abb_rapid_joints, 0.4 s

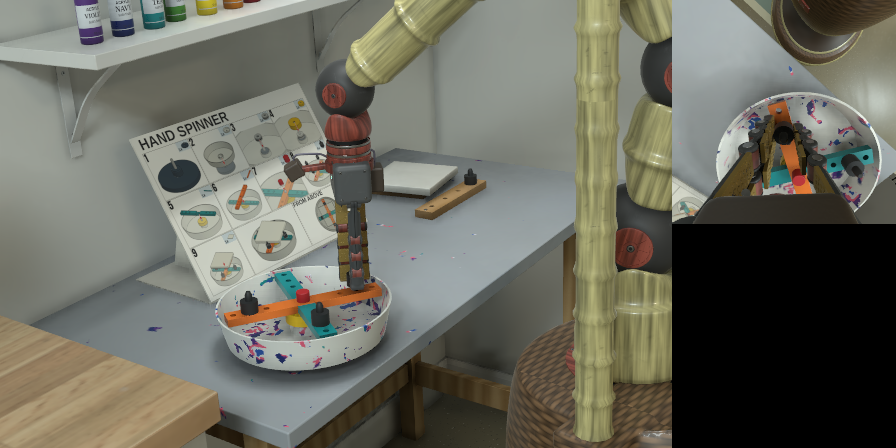R joints -23 -15 33 112 1 49 151, 401 165 99, 1 1 -100, -78 62 0, 23. Torso joints 25. Base. Camera -615 1110 703, 70 -63 -35, -69 -72 -8
MoveAbsJ [-23.3,-14.6,33.2,111.6,0.6,48.6,151.5], vmax, fine, tool0;
g_MoveTo 23.4;
Set_torso [25.5];
Set_base [0.0,0.0,0.0];

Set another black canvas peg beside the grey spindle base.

MoveAbsJ [-22.3,-15.7,34.1,112.8,2.4,45.8,114.5], vmax, fine, tool0;
g_MoveTo 0.0;
Set_base [0.1,0.1,0.0];
